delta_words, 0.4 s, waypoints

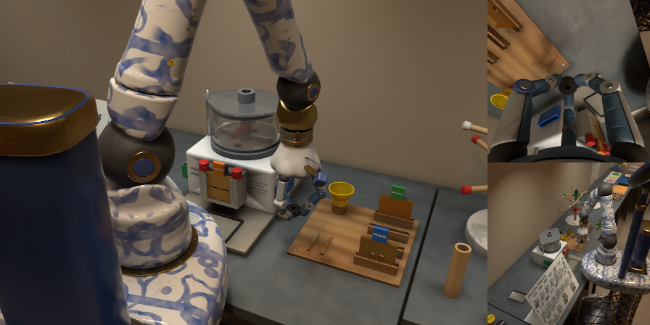R 89 535 779, 0 100 -1, -99 0 11, 22, tips 0 -20 146, 16 9 146, -17 9 145. Base. Camera 654, -1 48 88, 100 2 0

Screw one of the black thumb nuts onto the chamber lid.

R right 1 up 116 away 115 ccw 26 close 15t500523488i475482482m523483484 B500500500
